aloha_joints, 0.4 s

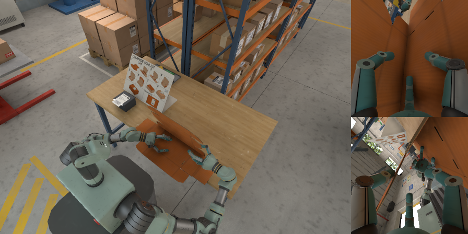R joints 32 38 -17 89 -83 88 -23, 510 -158 912, 9 99 -8, -94 6 -32, 73, tips 0 -44 147, 39 23 146, -39 22 146. L joints 26 36 -41 122 -145 46 -132, 496 27 835, 55 -78 -30, -79 -37 -48, 74, tips 0 45 147, 39 -23 147, -39 -22 147. Torso joints 266. Base. Camera -48 -450 1952, 51 39 -76, 62 -78 1
[0.446, 0.629, -0.712, 2.129, -2.525, 0.796, -2.310, 0.52, 0.000, 0.045, 0.147, 0.039, -0.023, 0.147, -0.039, -0.022, 0.147, 0.564, 0.663, -0.302, 1.550, -1.444, 1.541, -0.397, 0.51, 0.000, -0.044, 0.147, 0.039, 0.023, 0.146, -0.039, 0.022, 0.146, 0.266, 0.000, 0.000, 0.000]

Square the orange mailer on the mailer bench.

[0.438, 0.630, -0.715, 2.118, -2.514, 0.784, -2.315, 0.58, 0.000, 0.049, 0.147, 0.039, -0.023, 0.147, -0.049, -0.022, 0.147, 0.700, 0.639, -0.371, 1.407, -1.430, 1.613, -0.198, 0.51, 0.000, -0.043, 0.146, 0.039, 0.023, 0.146, -0.039, 0.022, 0.146, 0.266, 0.000, 0.000, 0.000]
